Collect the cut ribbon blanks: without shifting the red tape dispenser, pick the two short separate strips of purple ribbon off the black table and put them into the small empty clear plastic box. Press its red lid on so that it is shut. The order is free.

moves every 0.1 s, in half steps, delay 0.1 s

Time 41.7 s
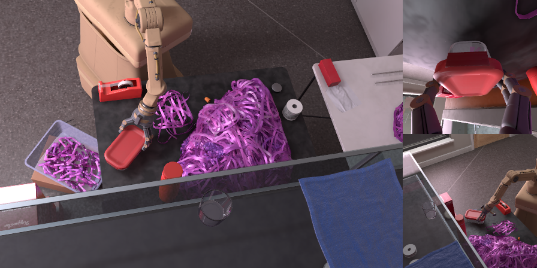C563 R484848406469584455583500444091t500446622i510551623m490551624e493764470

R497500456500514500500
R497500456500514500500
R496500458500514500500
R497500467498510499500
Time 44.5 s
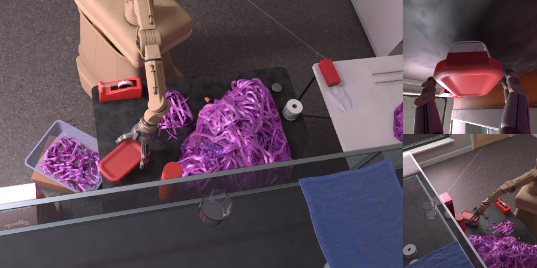C563 R483848394463584460574500433106t500436622i510563623m490563623e493783467

R500476500
R499456502
R500438506
R499430521503500497500
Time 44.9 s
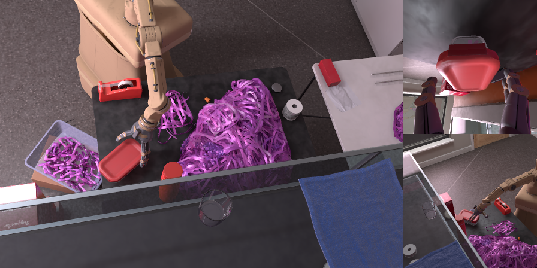C563 R483840395463584460574500433106t500436622i510563623m490563623e493774467

R500428536506500496500
R499434544506500496500
R498444546506500496500
R498460535506502496500
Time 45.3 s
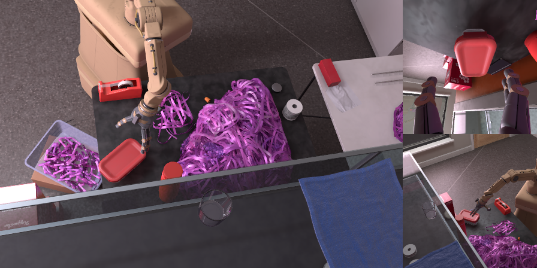C563 R483825403466586462574500433106t500436622i510563623m490563623e492755474

R499476521
R499490508
hold
R500500500
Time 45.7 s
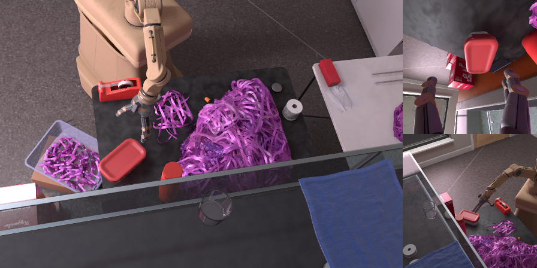C563 R483820407467587464574500433106t500436622i510563623m490563623e491752476

hold
hold
hold
hold
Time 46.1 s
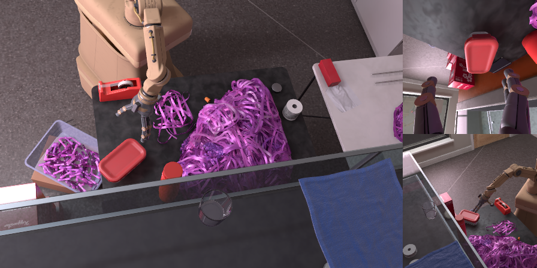C563 R483820407467587464574500432106t500436622i510563623m490563623e491751476

hold
hold
hold
hold
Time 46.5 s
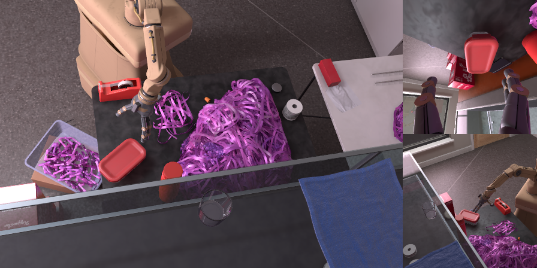C563 R483820407467587464574500432106t500436622i510563623m490563623e491752476

done
